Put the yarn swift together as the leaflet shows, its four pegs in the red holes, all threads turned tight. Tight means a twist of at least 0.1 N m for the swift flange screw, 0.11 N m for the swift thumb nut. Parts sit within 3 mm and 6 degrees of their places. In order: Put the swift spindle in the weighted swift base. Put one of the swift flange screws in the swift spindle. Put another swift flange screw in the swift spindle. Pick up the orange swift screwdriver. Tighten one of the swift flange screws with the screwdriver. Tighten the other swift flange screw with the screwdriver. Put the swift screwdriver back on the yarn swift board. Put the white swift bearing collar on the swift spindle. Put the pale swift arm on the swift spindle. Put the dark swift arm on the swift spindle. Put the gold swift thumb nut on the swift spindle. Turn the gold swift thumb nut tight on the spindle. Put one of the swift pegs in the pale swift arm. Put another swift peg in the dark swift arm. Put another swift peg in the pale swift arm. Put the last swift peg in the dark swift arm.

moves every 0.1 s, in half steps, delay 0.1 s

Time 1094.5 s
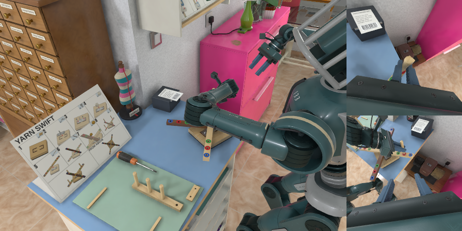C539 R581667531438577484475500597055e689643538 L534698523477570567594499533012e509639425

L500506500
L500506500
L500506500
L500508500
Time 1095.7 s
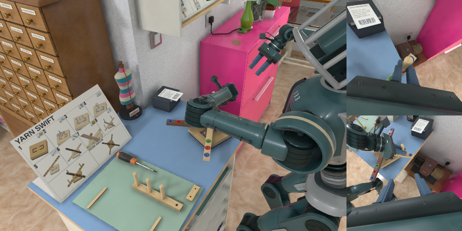C539 R581667531438576484475500597055e689643538 L535703523477570567594499533012e510641425

hold
L500500500500500500522
hold
hold
hold
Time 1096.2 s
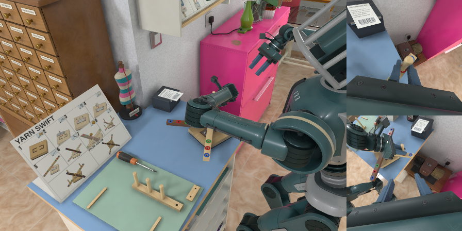C539 R581667531438577484475500597055e689643538 L535703523477570567594499533027e510641425

hold
hold
hold
hold
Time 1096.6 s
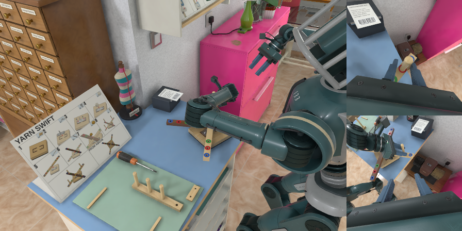C539 R581667531438577484475500597055e689643538 L535703523477570567594499533034e510641425

L509464474
L518430450500500500508
L513428460e487448469
L498446483498496501500
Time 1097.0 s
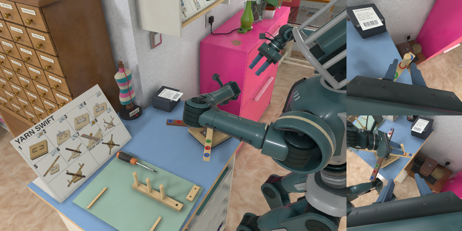C539 R581667531438576484475500597055e689643538 L536696518477570567594499533034e508637422

L482438489498492501500
L472418477500490500500
L461416457500488500500
L451430442500486500500e484456435
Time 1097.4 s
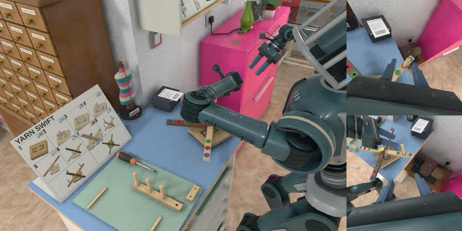C539 R581667531437576484475500597055e689643538 L532679512473570566592500538042e505625414

L443444430500486500500e483464422
L439456423500486500500e484474414
L437468417499484498500
L437476414500484500500
